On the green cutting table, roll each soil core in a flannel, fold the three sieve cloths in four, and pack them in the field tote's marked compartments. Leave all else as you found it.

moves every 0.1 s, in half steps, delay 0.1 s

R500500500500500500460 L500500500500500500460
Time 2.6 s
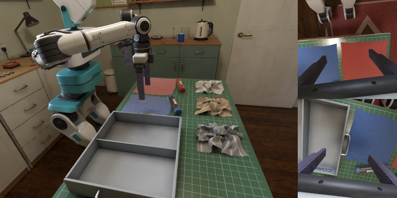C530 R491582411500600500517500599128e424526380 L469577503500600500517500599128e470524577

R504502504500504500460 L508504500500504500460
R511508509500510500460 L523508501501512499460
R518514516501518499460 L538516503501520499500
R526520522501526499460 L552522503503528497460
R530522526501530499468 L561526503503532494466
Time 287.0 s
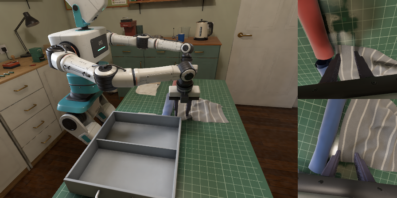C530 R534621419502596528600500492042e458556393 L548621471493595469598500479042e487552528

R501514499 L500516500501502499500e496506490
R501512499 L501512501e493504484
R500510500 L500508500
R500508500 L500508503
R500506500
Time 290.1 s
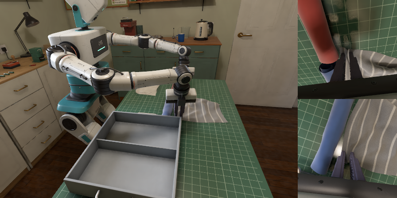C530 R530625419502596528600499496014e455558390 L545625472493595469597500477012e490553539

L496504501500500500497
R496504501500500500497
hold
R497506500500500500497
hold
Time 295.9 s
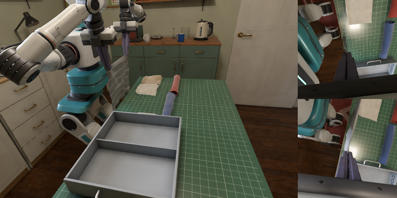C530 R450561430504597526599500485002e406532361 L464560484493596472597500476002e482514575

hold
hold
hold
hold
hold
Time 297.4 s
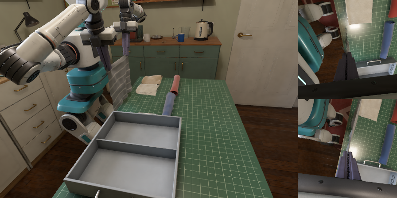C530 R450561430504597526599500485002e406532361 L464560484493596472597500476002e482514575

hold
hold
hold
hold
hold
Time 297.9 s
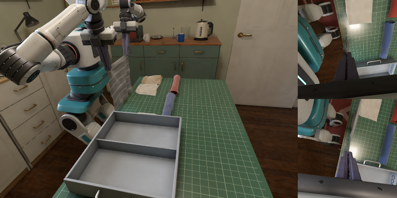C530 R450561430504597526599500485002e406532361 L464560484493596472597500476002e482514575

hold
hold
hold
hold
hold
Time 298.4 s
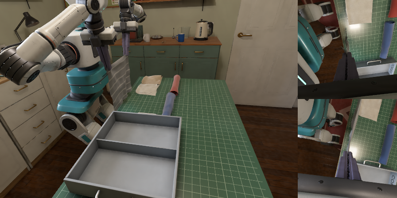C530 R450561430504597526599500485002e406532361 L464560484493596472597500476002e482514575

hold
hold
R500506494 L500508497
R502516490500502500500 L502516493
R506526489 L507526490
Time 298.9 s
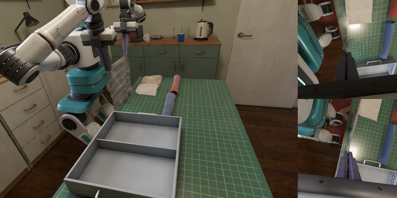C530 R450562429504597526599500485002e406532361 L464561484493596471597500476002e482514575

R512532486500502500500 L513532488e506508492
R526534487 L526536489
R537534490 L538536491
R543536493 L544536494
R545534493 L545534496
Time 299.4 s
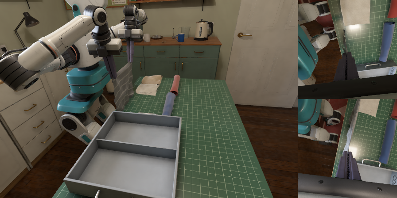C530 R457571426504596526599501484002e405536360 L471571481492596472597501476002e485518573

R545534493 L545532493
R547532494e520500503 L547532494
R548532493e525498506 L548534496
R551532493e528502507 L550534494
R550534494e528504507 L550532494
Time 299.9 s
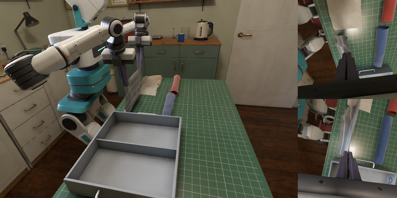C530 R470580424504596526599501484002e411537361 L483580479492596472597501476002e487525573

R550532494e529504508 L551532496
R548530496 L548530496
R547528494 L545528496
R545528496 L544528497
R543526496 L543526496e503510494
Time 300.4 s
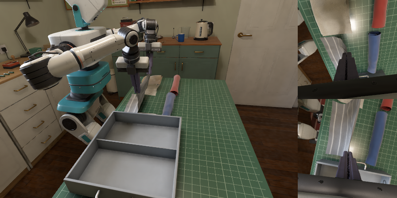C530 R483589423504596526599501484002e419538363 L497589478492596472597501476002e489531571

R535520497 L535520497
R524514496 L524514499
R511508498 L511508500
hold
R500498500
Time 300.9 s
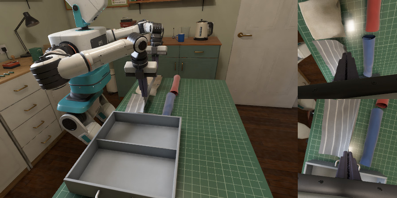C530 R490593423504596526599500483002e424539365 L504593477493596472597500476002e490534569

hold
L501500501
hold
R500504500499500501500 L500504500
R501514499 L497512500500498500500
R501526499496500501500 L493524501501496499500
R502534496493500501500 L490534501503494500500
R499538499493500501500 L487538501503494500500
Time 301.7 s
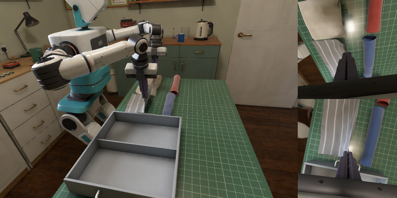C530 R490596422504597524599501483002e425540365 L503596477494596472597500477002e490535569

R496540498494500500500 L484540501501494499500
R490538498496498498500 L480538502500494500500
R486534500497496500500 L476534504500496500500e500506503
R482532501499496501500 L473530503500496500500
R480530502500496500500 L473530503500496500500
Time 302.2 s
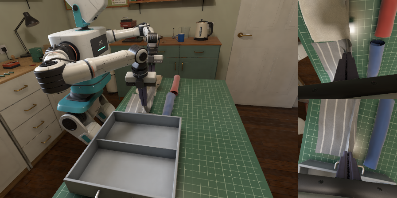C530 R488607422503598520599500485002e425543365 L498606478495596473598500483002e490538570

R477528502 L472530505500496500500
R477528502500498500500 L472528505
R474528502 L472526505
R474524502500498500500 L472524505501498501500
R473524503e485500492 L472524505
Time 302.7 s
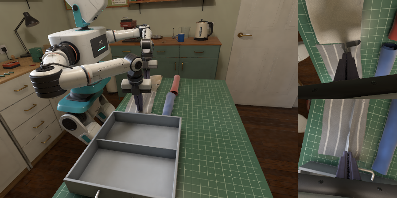C530 R482615423502598520599500488002e421546363 L490614479496596472599500485002e490541572

R473524503 L472524505
R476520504 L474522505
R481518504 L481516504
R490512501 L489510502
R494504500
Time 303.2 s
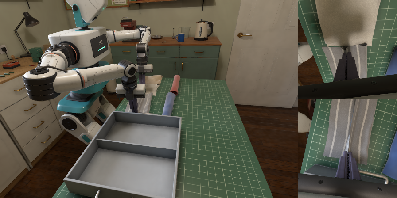C530 R475621424503598520599500488002e417547362 L483620480496596473599500486002e490544572

L497502500
hold
L500500500
R501500499500498500500
hold
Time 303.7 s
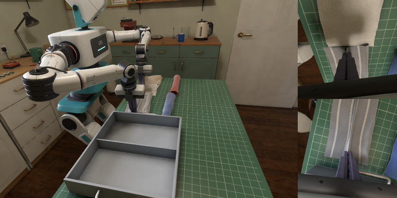C530 R475621424502598520599500488002e416547362 L482621480496596473599500486002e490544572

R503502500 L503500500
R503502500 L506502500
R504506499 L506506500
R507508499 L506510500
R507510499 L507512499
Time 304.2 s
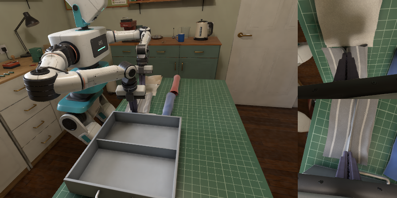C530 R476622424502598520599500489002e417547362 L483622480496596473599501486002e490545572

R507512499 L507512499
R504512499 L506510500
R503510497 L503508500
R501506499 L500506500
L500504500
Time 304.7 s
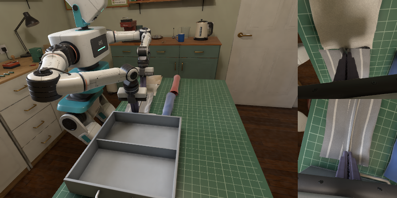C530 R477625424502598520599500489002e418548362 L485624479496596473599500486002e490546572

L500504500500498500500
hold
L499502501500500500500
hold
R499504499500502500540 L499502501500500500540
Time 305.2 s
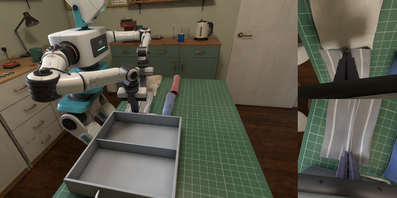C530 R477625424502598520599500489002e418548362 L485625479496596472599500487002e490546572

R490504501 L490502501
R480504502499500501500 L481502504e501494499
R474504502 L479502504e500492500
R477504502 L479502504
R483504502 L483502502
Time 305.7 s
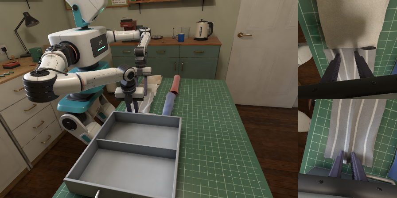C530 R474625424502598520599500489021e416548362 L481625480497596472599500487042e490545572

R487504501 L487502501
R489504502 L490502501
R490504501 L492502500
R493504501
hold
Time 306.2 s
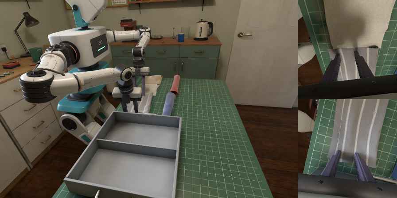C530 R471625424502598520599500489042e414548361 L478625480497596472599500487042e490545572

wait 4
R491504503 L496502501
R487504507 L493502504
R486504508 L493502504
R490504507 L494502503
R493504504
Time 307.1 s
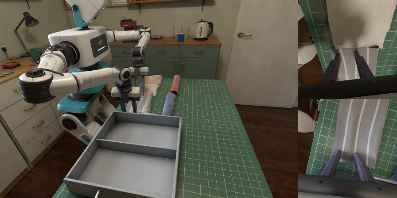C530 R469625425503598520599500489042e413548361 L477625481497596472599500487042e490545573

hold
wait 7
R497496506 L499494499
R497486506 L499484499
R498474510501504499500 L504472496500504500500
R498468513501508499500 L506468495500508500500
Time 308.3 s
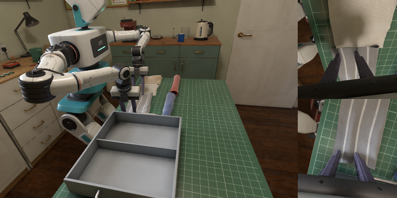C530 R468623426502598520599500489042e414548361 L477623481496596473599500487042e490545573

R500480508 L504480496
R501494504
hold
R500500500
R499498501500504500506 L503498497500504500500
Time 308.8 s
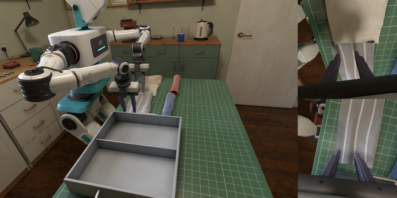C530 R468619428503598520599500485042e414547361 L478619480495596473599500483042e490543573

R497494514501526499500 L513492485501526499500
R493488528504550499500 L526486472501550499500
R492486535506562497500 L535484467500560500500
R492486538506564497500e504494499 L536484466500562500500
R490486536506562497500e514492503 L536484466501562499500
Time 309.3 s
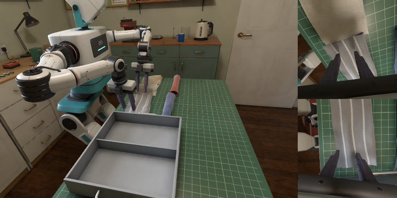C530 R467617433511597520589499455048e413547361 L483616475487596476589500454042e491543566

R492488535506562497500e525496506 L535486464501562499500
R496494531504554499500e535498511 L528492460500562497500
R499498517501530499500 L517496459499558499500
R501500504 L508498473499534499500
L502500490499510499500
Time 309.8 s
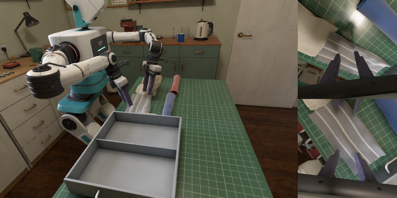C530 R465614441522596515557500418048e420546363 L491613465476596488548501412042e492545547

hold
hold
hold
hold
R503502509501512501500 L502500493501508499500
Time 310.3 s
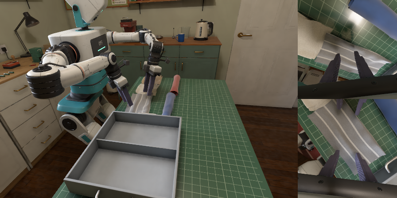C530 R466614441522596515557500418048e419546363 L491613464476596488544500410042e492545545

R504502516500524503500 L502500484501518499500
R506504521500534503500 L501500477500526500500e493494460
R505504528499542501500 L499502473500532500500
R502504531499548501500 L499502470500536500500
R502506531500548503500 L500504467499538499500
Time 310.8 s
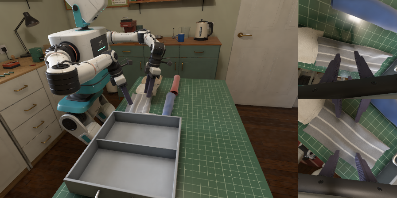C530 R467615447524597508531500405048e431546368 L491613458474597495523501403042e490545536

R499512531500548503500 L500508467499538499500
R496516531500548500500 L499512470500538500500
R491516525499538499500 L498514477500532500500
R491512517499526499500e534506531 L499512484500522497500
R495506510501514499500e515498516 L500506492500512497500
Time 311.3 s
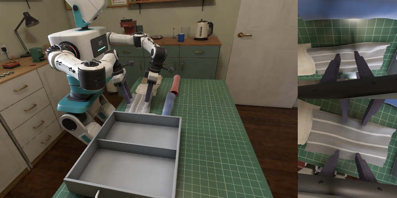C530 R465619455524597497490500400048e448549381 L491616451474596503489501401042e484547520

Re501502501
hold
hold
R500510500
R501520499499498501500
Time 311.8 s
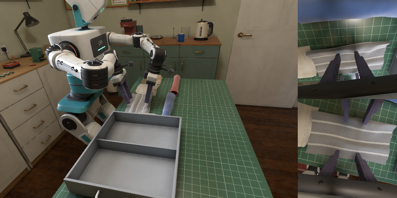C530 R465619456525597497486501401048e450550383 L491616450475597504486501401042e483547518

R501522499
R501520501500498500500
R500516500
R500510500
R500506500
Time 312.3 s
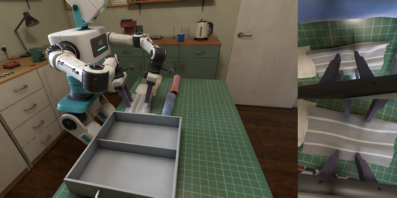C530 R465625455524597497488500401048e450553383 L491616450475597504486501401042e483547518

R500504500
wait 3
R500506500500500500497
hold
hold
R500506500500500500496
hold
R500506500500500500497
